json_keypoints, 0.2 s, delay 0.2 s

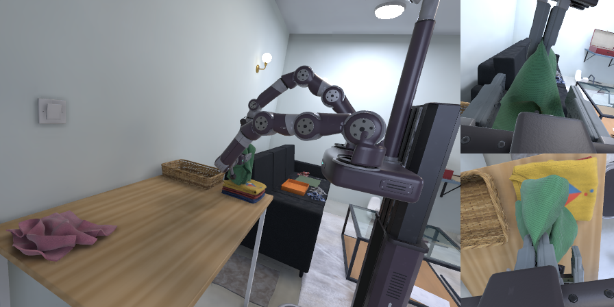R 568 -185 278, 9 0 -100, -100 0 -9, 7. L 563 -131 239, -1 -100 8, -100 1 1, 81. Base. Camera 181 969 463, 37 -91 -19, -91 -40 14
{"right": {"points": [557.4, -184.9, 398.0, 581.4, -185.1, 279.7, 554.6, -185.0, 277.3]}, "left": {"points": [563.3, -11.7, 230.3, 512.0, -131.1, 239.6, 613.3, -131.7, 239.0]}, "base": [0.0, 0.0, 0.000]}

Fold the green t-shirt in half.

{"right": {"points": [557.4, -185.3, 398.1, 580.7, -185.4, 279.7, 555.4, -185.3, 277.4]}, "left": {"points": [563.5, -12.5, 230.5, 516.2, -131.8, 239.8, 609.2, -132.5, 239.1]}, "base": [0.2, 0.0, 0.000]}
